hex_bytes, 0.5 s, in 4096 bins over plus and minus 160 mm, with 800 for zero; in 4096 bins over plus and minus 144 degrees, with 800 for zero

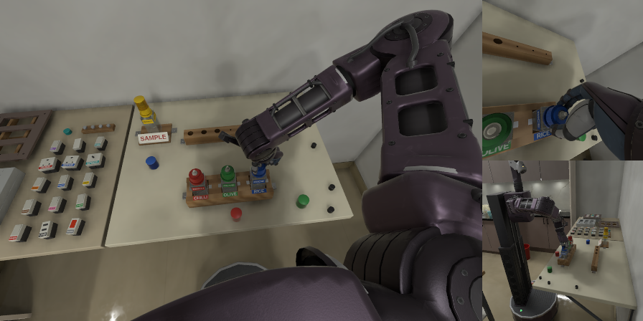R 51 507 301, -12 98 -17, 58 21 79, 30, tips 12 18 104, 20 61 106, 5 60 105, -9 35 47, -18 35 43. Base. Head -19 58. Camera 648, 0 84 54, 100 0 0

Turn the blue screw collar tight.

8117F48057FE79A6238557DE70F82880C8AC81C80589681C8047FE7F9800800800800800800800800
